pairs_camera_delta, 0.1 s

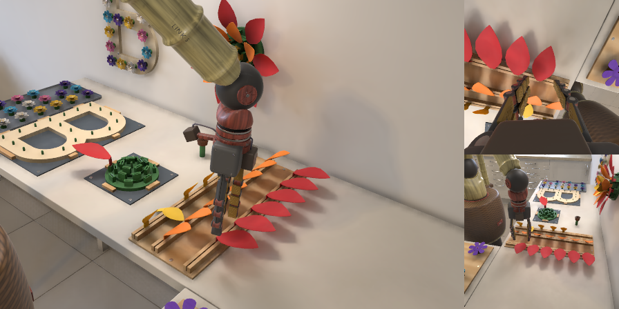R -19 124 895, -11 87 48, -28 44 -85, 56. Base. Camera 647, 6 -86 -51

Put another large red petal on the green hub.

position x=+0 y=+11 z=+5 rotation rx=+0.0 ry=+0.4 rz=+0.3 | base forward=+0 left=+0 turn_left=+0.0
